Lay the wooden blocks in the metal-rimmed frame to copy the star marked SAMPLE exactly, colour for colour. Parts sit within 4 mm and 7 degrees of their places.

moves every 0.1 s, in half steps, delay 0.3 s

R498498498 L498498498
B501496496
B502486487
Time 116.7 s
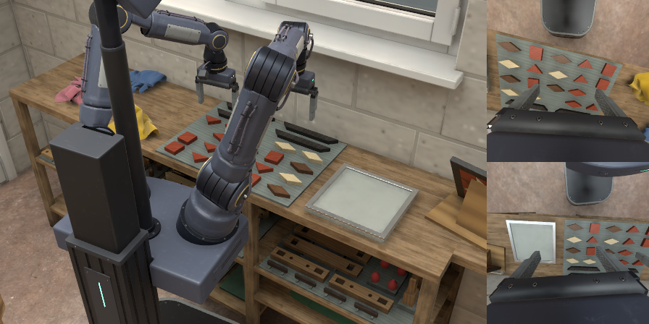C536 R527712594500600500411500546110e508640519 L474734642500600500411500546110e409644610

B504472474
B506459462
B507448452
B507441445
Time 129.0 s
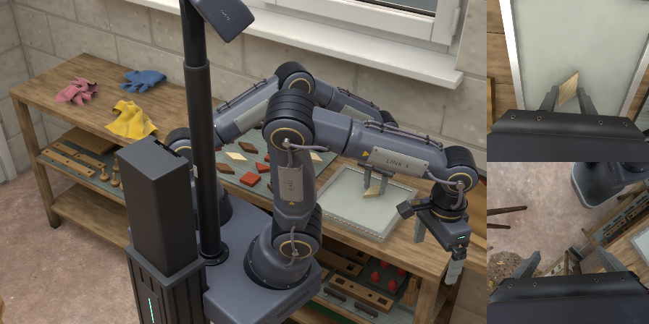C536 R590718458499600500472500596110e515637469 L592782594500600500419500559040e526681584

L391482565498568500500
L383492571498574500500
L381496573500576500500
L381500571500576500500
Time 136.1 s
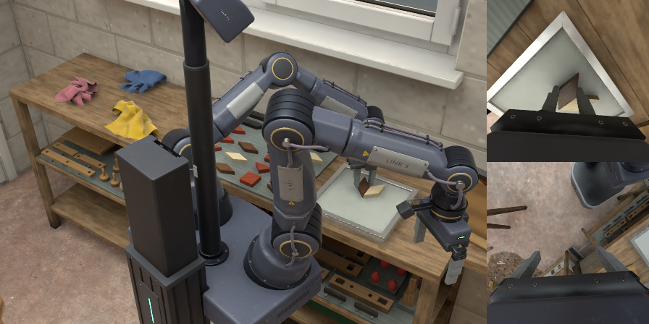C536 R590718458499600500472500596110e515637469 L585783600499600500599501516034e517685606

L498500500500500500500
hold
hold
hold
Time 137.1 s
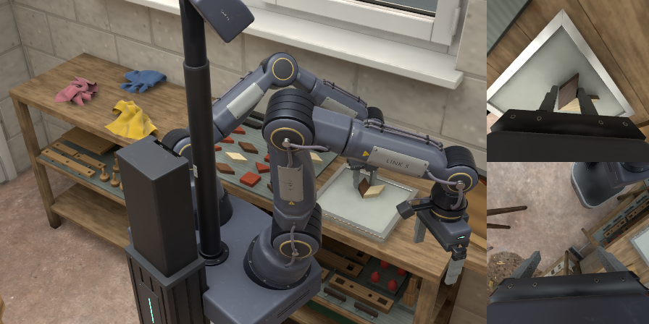C536 R590718458499600500472500596110e515637469 L585783600500600500599500516040e517685606

L462462538500474500500
L441464563500456500500
L418474591500436500500
L405486604498426500500
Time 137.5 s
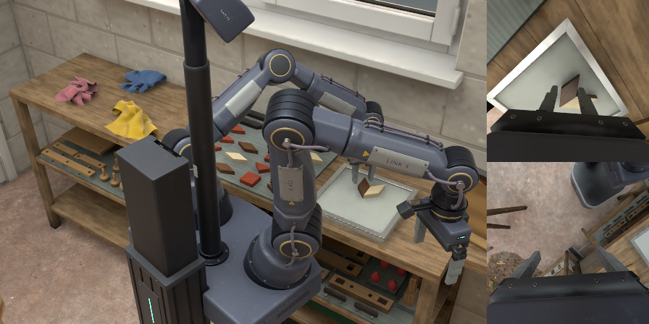C536 R590718458499600500472500596110e515637469 L583778602500600500598500521040e515682606

L397494614500420500500
L399500610500422500500
L410506596500430500500
L426510579500444500500
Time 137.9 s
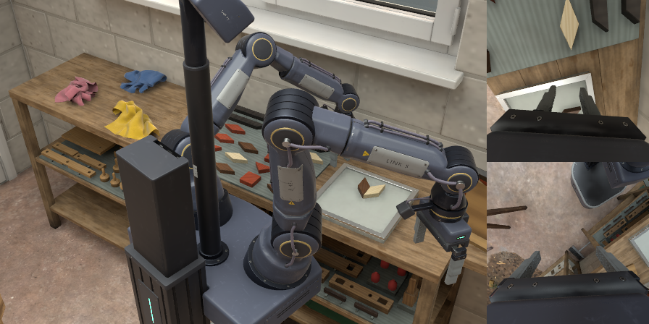C536 R590718458499600500472500596110e515637469 L566774621500600500578500563046e503673613

L452512550500464500500
L475512525500482500500
L492510510
hold
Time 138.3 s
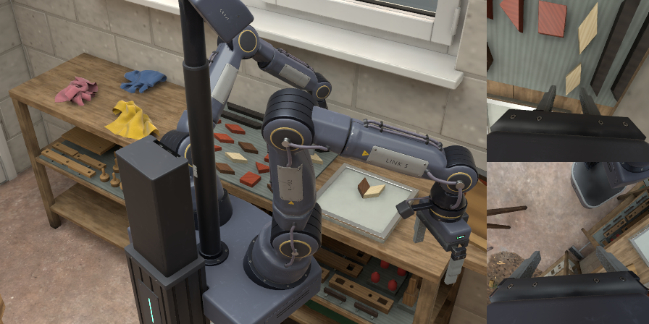C536 R590718458499600500472500596110e515637469 L549775640500600500541500591046e491669619

hold
hold
L498500498
hold
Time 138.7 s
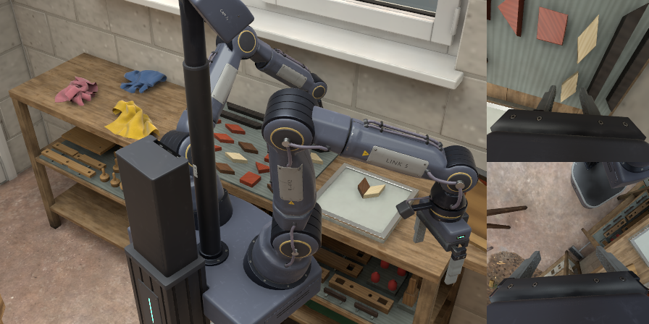C536 R590718458499600500472500596110e515637469 L547777642500600500537500593046e490670620

L500504500
L502514500
L504526500
L502532500
L500526500
L500518500
